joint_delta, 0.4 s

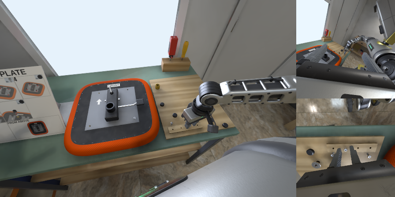R joints 43 79 -76 132 61 -72 55, 269 -295 40, 1 0 -100, -2 100 0, 26. L joints 2 44 48 122 -41 92 -23, 276 279 416, 21 -98 -7, -96 -22 17, 110. Torso joints 465. Base. Head -21 50. Camera 112 -28 513, 60 -23 -77, -36 -93 0

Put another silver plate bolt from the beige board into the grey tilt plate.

R498498499498497502500500 B500500500
